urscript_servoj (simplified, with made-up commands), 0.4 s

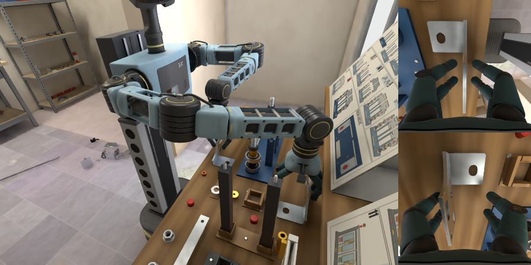R joints 93 22 -104 57 -80 81 31, 604 -172 50, 0 1 -100, -100 -4 0, 76, tips 19 -46 131, 19 46 131, -19 46 131, -19 -46 131. L joints 91 11 -97 112 -92 83 -78, 315 -43 50, 0 0 -100, -100 0 0, 25, tips 18 21 131, 19 -21 131, -19 -21 131, -19 21 131. Torso joints 619. Base. Camera 584 -653 543, -43 72 -55, 89 45 -10
right: servoj([1.6260, 0.3889, -1.8160, 0.9902, -1.4018, 1.4060, 0.5369])
right: rq_move(81)
right: set_thumb([0.019, -0.046, 0.131])
right: set_index([0.019, 0.046, 0.131])
right: set_middle([-0.019, 0.046, 0.131])
right: set_ring([-0.019, -0.046, 0.131])
left: servoj([1.5826, 0.1835, -1.6913, 1.9569, -1.6066, 1.4572, -1.3645])
left: rq_move(197)
left: set_thumb([0.018, 0.021, 0.131])
left: set_index([0.019, -0.021, 0.131])
left: set_middle([-0.019, -0.021, 0.131])
left: set_ring([-0.019, 0.021, 0.131])
set_torso([0.619])
set_base([0.000, 0.000, 0.0000])

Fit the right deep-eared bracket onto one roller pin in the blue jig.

right: servoj([1.6269, 0.3885, -1.8167, 0.9901, -1.4033, 1.4078, 0.5380])
right: rq_move(137)
right: set_thumb([0.019, -0.033, 0.132])
right: set_index([0.019, 0.034, 0.131])
right: set_middle([-0.019, 0.035, 0.131])
right: set_ring([-0.019, -0.035, 0.131])
left: rq_move(196)
